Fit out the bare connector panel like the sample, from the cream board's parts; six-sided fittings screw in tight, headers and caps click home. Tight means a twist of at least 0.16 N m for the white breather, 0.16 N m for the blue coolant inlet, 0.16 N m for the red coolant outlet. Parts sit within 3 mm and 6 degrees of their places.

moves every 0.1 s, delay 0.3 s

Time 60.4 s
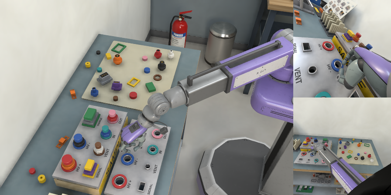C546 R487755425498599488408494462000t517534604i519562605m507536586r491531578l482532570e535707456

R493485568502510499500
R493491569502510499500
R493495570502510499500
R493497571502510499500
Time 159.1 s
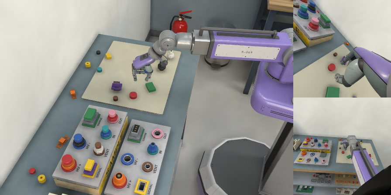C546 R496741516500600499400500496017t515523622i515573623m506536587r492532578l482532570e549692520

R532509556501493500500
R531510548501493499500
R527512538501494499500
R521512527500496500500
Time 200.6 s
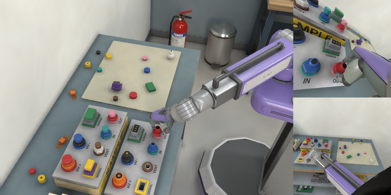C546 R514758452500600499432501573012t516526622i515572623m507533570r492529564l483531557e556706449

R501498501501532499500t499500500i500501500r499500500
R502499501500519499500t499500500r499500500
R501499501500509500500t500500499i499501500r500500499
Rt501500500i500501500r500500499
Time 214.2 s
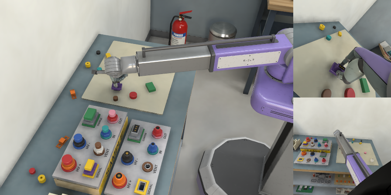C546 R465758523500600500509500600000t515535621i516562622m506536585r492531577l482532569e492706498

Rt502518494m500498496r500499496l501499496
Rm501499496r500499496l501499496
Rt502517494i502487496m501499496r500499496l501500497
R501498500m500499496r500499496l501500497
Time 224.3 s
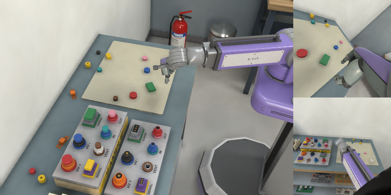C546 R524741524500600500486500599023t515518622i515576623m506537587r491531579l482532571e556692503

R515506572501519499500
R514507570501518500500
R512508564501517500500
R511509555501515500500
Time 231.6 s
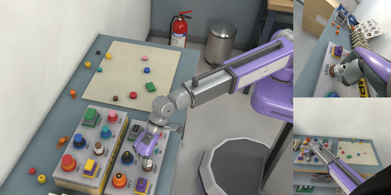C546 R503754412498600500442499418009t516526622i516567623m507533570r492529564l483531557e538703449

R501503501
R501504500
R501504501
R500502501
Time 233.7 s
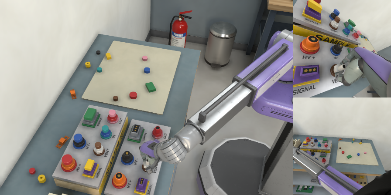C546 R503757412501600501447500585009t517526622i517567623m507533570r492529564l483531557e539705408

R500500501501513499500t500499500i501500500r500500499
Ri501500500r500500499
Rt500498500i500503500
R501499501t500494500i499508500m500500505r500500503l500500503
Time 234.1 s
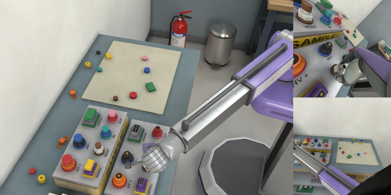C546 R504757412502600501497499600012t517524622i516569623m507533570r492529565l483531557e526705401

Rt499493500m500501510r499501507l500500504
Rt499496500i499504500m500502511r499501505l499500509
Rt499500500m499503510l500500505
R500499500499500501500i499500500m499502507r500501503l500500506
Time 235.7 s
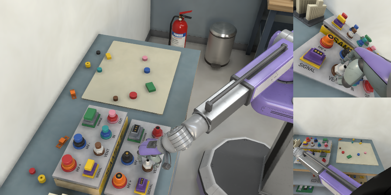C546 R503757411502600501401501515023t516518622i515577623m506536587r491531578l481532570e550705430

R499499501498441501500
R500499501498440500500
R500499500498440500500i500494500
R500498500498446500500t499504500i500491500
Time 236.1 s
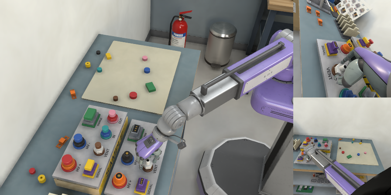C546 R503757411502600502417502445023t516519622i515577623m506536587r492531578l482532570e545705443

R500498500498458499500i500492500
R501498501499472499500t500504500
R501499501500484499500t500504500
R501499501500493499500t500504500
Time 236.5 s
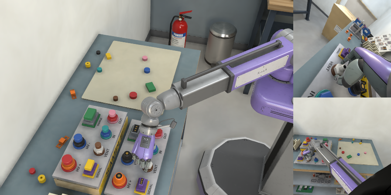C546 R503757411499600501491501400018t515520622i515570623m506536587r492531578l482532570e523705450

Rt500505500
Rt500506499i501491499m500500499r500500499l501500500
Rt501514496i502483497m500499496r500499496l501500497
R501499500500501500500t502521493i504476494m500498496l502499496
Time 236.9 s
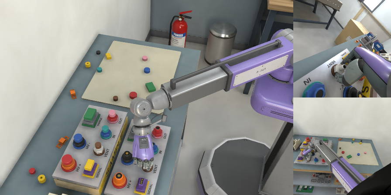C546 R503757411500600500511500401014t515523622i515568623m506536587r492531578l482532570e519705450

R501499501500515500500t502522492i504477494m500498496r500499496
R501499501500533500500t502524491i504475493m500498496r500499496l502499496
R501499502500548500500m500498496r500499496l501499496
R501499502501557501500t504524492m500499496r500499496l501499496
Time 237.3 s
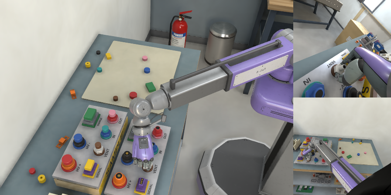C546 R503757411501600500511500401011t515524622i515566623m506535584r492531576l482532568e519705449

R501499502501560501500m500499496r500499496l501500496
R501499501500560501500m501499496r500499496l501500497
R502499501500559501500t505524492m501499496r500499496l500500497
R502499501501558501500m500499496r500499496
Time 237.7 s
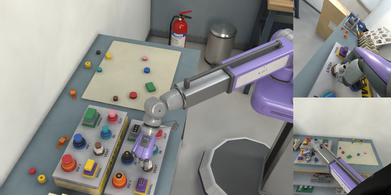C546 R503757411502600501452501412009t514525622i516566623m506533579r492529572l483530563e534705450

R502499501502559501500
R502499501501561501500m500500497r500500497l500501499
R502499500501562501500
R502499500501563500500
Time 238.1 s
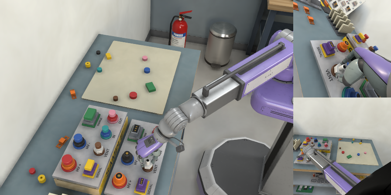C546 R503757412502600499401502488009t514525622i516566623m507532573r492528567l483530558e549705432

R502499499502562500500m500501498r500501498
R502499499502563499500t505523492i503477493r500500498
R501499499501555499500t502511497i501489498m500500499r500500499
R501499499501544499500t500499500i501500500m500499501r500500501
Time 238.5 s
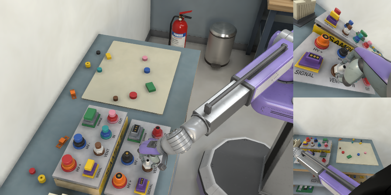C546 R503757412500600499428501569009t514525622i516566623m507532571r492528565l483531557e542705411

R501498499501530499500i501500500
R501498500501517499500t500499500
R501499500500508499500t500499500i499499500
R501499500500503500500t500498500i499500500
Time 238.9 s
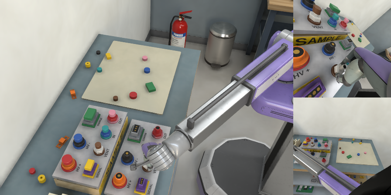C546 R503757412500600500491500600011t514524622i516568623m507532571r492528565l483531557e528705401

R501499500500501500500t500495500i499504500m500500502r500500501l500500501
Rt501493500i500509500m500500506r500500505l500499505
Rt501496500i500509499m499502510r500499506l500499507
Rt501499500i500504500m499502507r499502508l500500506
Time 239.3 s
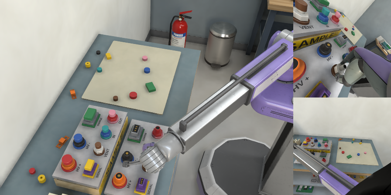C546 R503757412500600500502500600013t514523622i515570623m507532571r492529566l483531557e526706401

Rm500502504r499502505l500501504
Ri500498500m500501503r499502504l500501503
Rm500501503r500502503l500502506
Rm500501503
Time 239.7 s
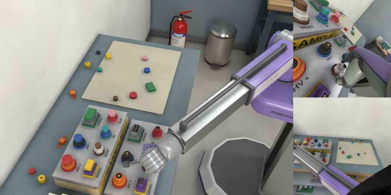C546 R503757412500600500502500600023t515518622i515578623m506533580r492529574l483530564e525706401

R500499501500499500500m500501503l500501502
R500499501500493500500m500501503l500500502
R501499501500479500500m500501502
R501499501499464500500m500501502
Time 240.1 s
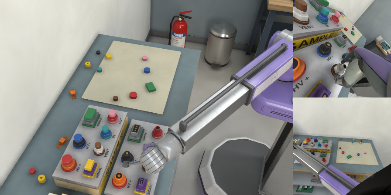C546 R503757412500600500502500600022t515518622i515577623m507534584r492532578l482532569e525706401

R501499501499453500500
R501499501500447501500
R501499500500446501500
R501499500499444501500
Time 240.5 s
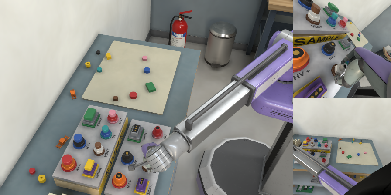C546 R503757412501600500475500597023t515518622i515576623m507535586r492532578l482532570e532705403

R500499501499445500500
R501499501499445500500
R500499501499444501500
R500499501498444501500
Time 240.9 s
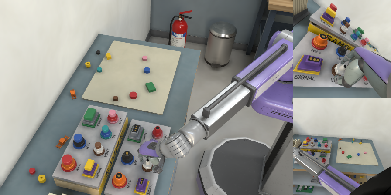C546 R503757411501600500414501551023t515518622i515576623m507536587r492532578l482532570e547705418

R500499501498446500500
R500498501498445500500
R500498501498445500500
R500499501498445500500
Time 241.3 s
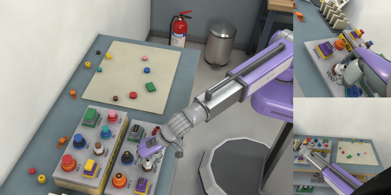C546 R503757411501600501403501475023t515518622i515576623m507536587r492532578l482532570e549705437

R500499500499444500500
R500498500499448500500t500502500i500491500
R500498500498458499500t500506500
R501499501499469499500t500504500
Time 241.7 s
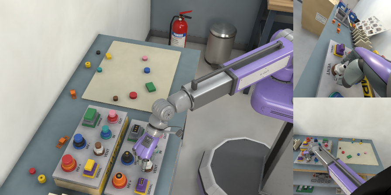C546 R503757411500600501449501414023t515518622i515576623m507536587r492532578l482532570e536705449

R501499500499480499500t500504500
R501499501500490499500t500504500
R501499501500496499500t500504500
Rt501506499i501491499m500500499l500501500
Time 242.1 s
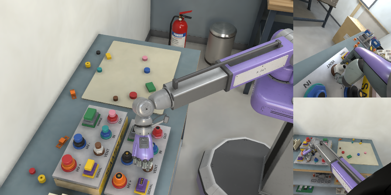C546 R503757411499600500508500400015t515522622i515569623m507536587r492532578l482532570e520705450

Rt501513496i502482496m500499497r500499496l501500497
Rt502521493i504476494m500498496l502499496
R500499501500506500500i504476494m500498496r500499496l502499496
R500499501500522500500t502521493m500498496r500499496l502499496
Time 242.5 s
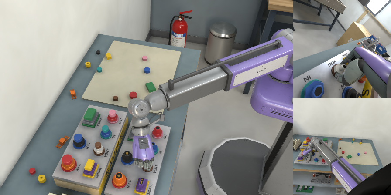C546 R503757411500600500518500402012t515524622i515567623m507536586r492532578l482532570e517705449

R501499502500537500500m500498496r500499496l501499496
R501499502500548500500t502522492m500499496r500499496l501499496
R501499502500553501500t504522492m500499496r500499496l501499496
R501499502501555501500m500499496r500499496l501500497
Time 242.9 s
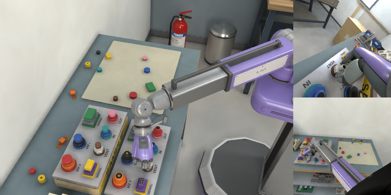C546 R503757411501600500497500400010t515524622i517565623m507533581r492530573l483531564e520705450

R502499502501555501500m500499496r500499496
R502499502500555501500t505522493m500499496r500499496l500501499
R503499502500556501500
R503499501501556501500m500500497r499500496l500501499
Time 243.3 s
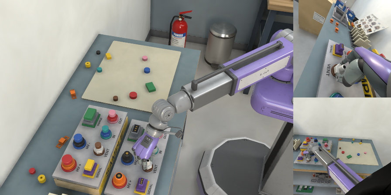C546 R502758411502600501424502435009t514524622i517565623m507532575r492529568l484530559e542705446

R503499500501555501500
R503499500501555501500
R503499500501556500500t505522493i502478494m500501498r500500497
R502499499501556500500
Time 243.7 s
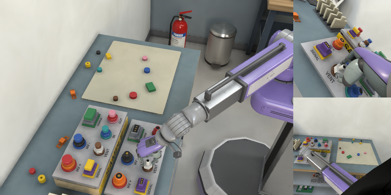C546 R502758412501600499400501509009t514524622i517565623m507531572r492529565l483531557e550705430

R502499499501556500500
R502498499501555500500
R502498498501552499500t503514496i502487497r500500499l501500500
R502498498501543499500t500502500i500498500r499500500l501500500
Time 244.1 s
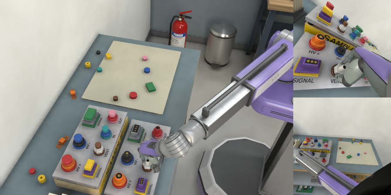C546 R503758412500600499429501570010t515524622i515565623m507532570r492529564l483531557e545706415

R501498498501532499500t500499500i500501500r499500500l500500501
R501498499500519500500r500501500l500500501
R501499500500510500500t500499500i500499500r500500499
Rt500498500i500499500r500500499
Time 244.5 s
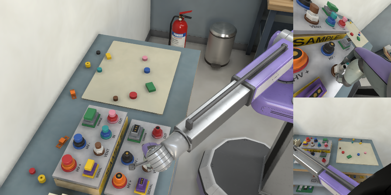C546 R503758412500600500493500600012t515524622i515568623m507532570r492529565l483531557e528706402

Rt500495500i499502500
Rt500493500i499509500m500502505r500500504l500500502
Rt501495500i500510499m500502507r500499506l500501509
Rt500499500i500506500m500500509r499502509l500500506
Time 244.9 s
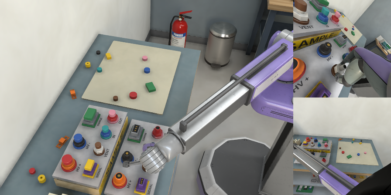C546 R503758412500600500502500600015t515521622i515569623m507532570r492529565l483531557e526706401

Rt500501500i500501500m499502509l500501509
Rm499502506r500501503
Rt500501500i500499500m500503505r500501503l500501506
Rm500501503r500501503l500501502
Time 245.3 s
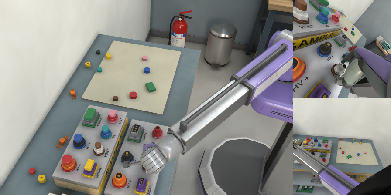C546 R503758412500600500501500600024t515517622i515578623m507533578r492529573l482531564e526706401

Rl500501502
R500499500500495500500m500500502
R500499501500479500500
R501499501499463500500l500500501
R501498501499450500500m500500501
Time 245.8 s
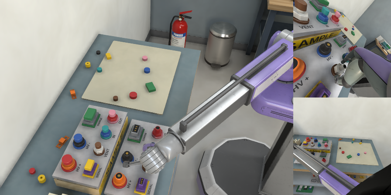C546 R503758412500600500501500600023t515518622i515577623m506536585r491531578l482532569e526706401

R501499501500442500500
R501499501500438501500
R501499501499437501500
R500499500499437501500
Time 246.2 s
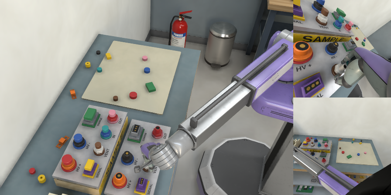C546 R503758412501600500457501590023t515518622i515577623m506536586r491531578l482532570e537705406

R500499501499439501500
R501499501499438500500
R501498501498440500500
R500498501498441501500
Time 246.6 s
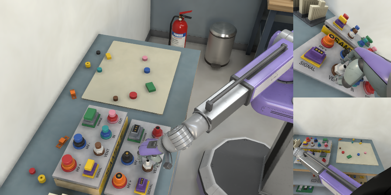C546 R503758411501600501401501513023t515518622i515577623m506536587r491531578l482532570e550705430

R499498501498442501500
R499499500498442500500
R500499500498440499500i500493500
R500498500498446499500t500504500i500491499
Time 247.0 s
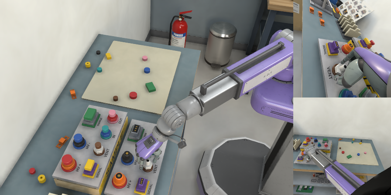C546 R503758411501600502425502434023t515518622i515577623m506536587r491531578l482532570e541705447

R501498500498458499500t500507500
R501499501499473499500t500501500i500496500
R501499501499484499500t500505499i501492499m500500498r500499498l501500499
R501499501500493500500t501512497i502484497m500498496r500499496l502499497
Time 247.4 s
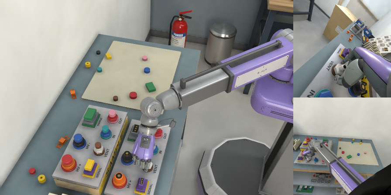C546 R503757411500600501493501400018t515520622i515569623m506536587r491531578l482532570e522705450

Rt502519494i504477494m500498496l502499496
Rm500498496r500499496l502499496
Rt502520494i504476494m500498496r500499496l502499496
R501498501500501499500m500499496r500499496l501499496
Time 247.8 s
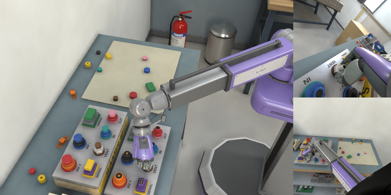C546 R503758411500600500513500401012t515524621i515567623m506536585r491531577l482532569e518706449

R501499501500515499500i503476493m500499496r500499496l501499496
R501499502500533500500m500499496r500499496l501500497
R501499502500549501500m500499496r500499496l501500498
R501499502501558500500m500499496r500499496l500501498
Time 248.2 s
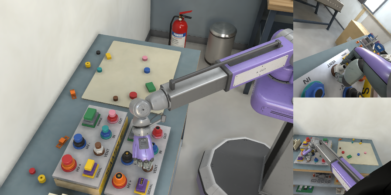C546 R503757411500600500513500401010t515524621i516565623m506533580r492530573l484530563e518706449

R501499502500559500500m500499496r500499496
R502499502500558501500
R502499501501558502500m500500497r500500497l500501499
R502499501501559501500
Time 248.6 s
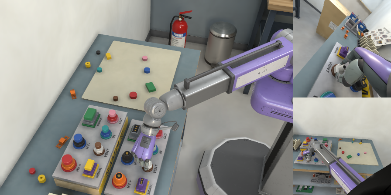C546 R503758411502600501453501412009t514525621i516566623m507532575r492528569l484530559e534705450

R502499501501559501500
R502499501501562501500t504519494m500501498r500501497
R502499500501563501500
R502499500501563501500
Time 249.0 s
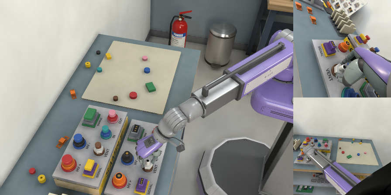C546 R503758412502600500403502474009t514525621i516566623m507532571r492528566l483531557e548705438

R502499500501563500500
R502499499501563500500
R501499499501556500500t502510497i501488497r500500499
R501499499501546499500t499500500i500499500r500500501l500500501
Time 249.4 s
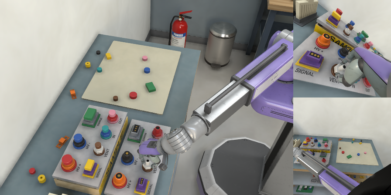C546 R503758412500600499426501567010t515525621i516566623m507533570r492529564l483531557e543706412

R501499499501532499500t500499500i500501500r499500500l500500501
R501498499501520499500r500500499l501500500
R501499500500510500500t501499500i500499500r500500499l500500499
Rt501498500i500499500
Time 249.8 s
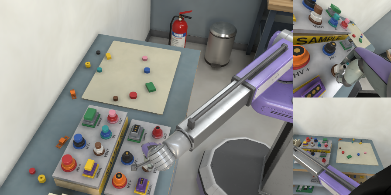C546 R503758412500600500489500599011t514524621i515568623m507533570r492529565l483531557e528706402

Rt500495500i500503500m500500501r500500501l500500501
Rt500494500i500508499m500502505r499501505l500499505
Rt500496500i499509499m500501510r499501506l500500509
Rt500499501i499505500m500502512l500501510
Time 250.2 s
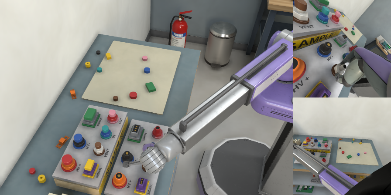C546 R503758412500600500502500600013t515523621i516569623m507533570r492529565l483531556e526706401

Ri500501500r500501503
Ri500498500m500502504r500501503
R500499501500496500500m500501503r500501503
R500499501500483500500m499501503r500501503l500501502
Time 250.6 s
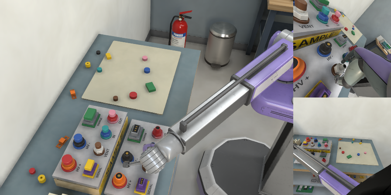C546 R503758412500600500502500600023t514518622i515578623m507534581r492530572l482531565e526706401

R501499501500468500500r500501503l500501502
R501498502500456500500m500501502l500501502
R501498501500449500500
R501499501499445501500l500500502
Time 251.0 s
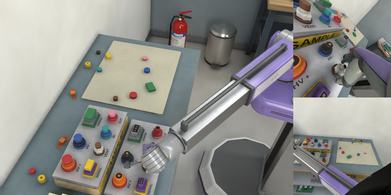C546 R503758412501600500492500600023t514518622i515576623m507536585r492531576l482532568e528706401

R500499500499445501500
R500499501499444501500
R501499500499445501500
R501499501499445501500l501500500
